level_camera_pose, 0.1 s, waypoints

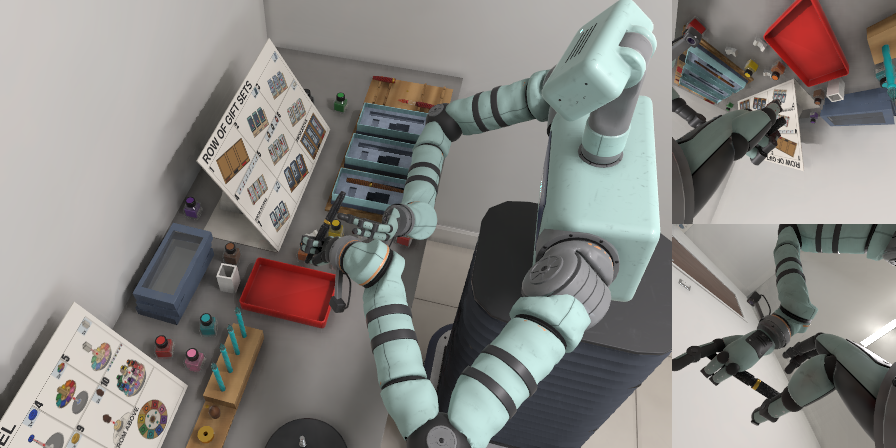R 23 870 670, -92 -39 -7, 30 -56 -77, 65, tips 13 -4 105, 17 84 106, 3 64 103. L -89 889 642, -96 1 27, -20 -68 -70, 0, tips 45 -84 65, 19 -39 47, 4 -38 45. Base. Camera 1142, 0 79 61, 100 0 0
R506717417408461493530444423065t500500500i500500500m500500500 L478722411404501527480432430000t500500500i500500500m500500500 B500500500

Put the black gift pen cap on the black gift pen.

R506718418408461493530444423081t500493498i503505498m502523502 L478722411404501527479432430000t501500500i500498499m500498499 B500499500
